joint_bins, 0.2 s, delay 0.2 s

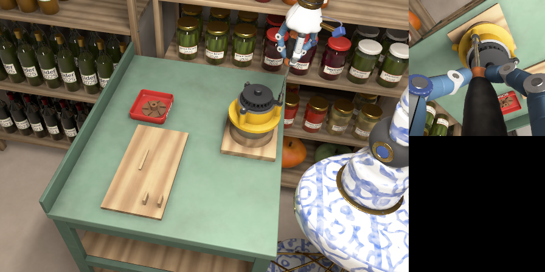R joints 43 -5 -5 114 3 68 -80, 291 -240 319, 6 1 -100, 86 51 6, 18, tips 0 -14 146, 16 9 145, -16 9 146. Torso joints 586. Base. Camera 386 595 879, 10 -67 -73, -98 -18 3

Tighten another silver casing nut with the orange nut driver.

154 126 157 130 125 126 223 6 128 128 128 128 128 128 128 128 128 128 128 128 128
